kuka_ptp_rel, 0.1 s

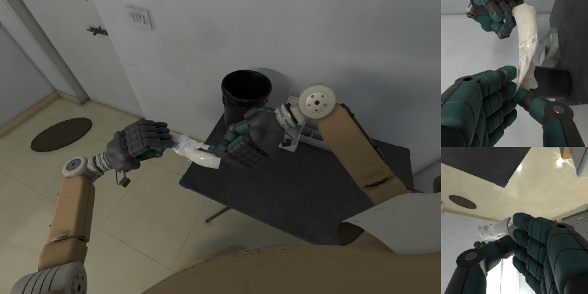R joints 0 36 129 77 -85 -131, 383 -152 1025, 20 72 -66, -96 27 0, 0, tips 0 -10 179, 43 8 184, 14 8 184, -14 8 184, -43 8 184. L joints 21 8 65 106 -85 -95, 524 9 991, 6 -99 11, -2 -12 -99, 0, tips 0 11 179, 43 -7 184, 14 -7 184, -14 -6 183, -43 -6 183. Torso joints 599. Camera 87 -27 1488, 55 -20 -81, -35 -94 0

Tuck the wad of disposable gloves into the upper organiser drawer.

R: PTP_REL {A1 0.01, A2 1.34, A3 -0.73, A4 0.88, A5 0.60, A6 -0.46}
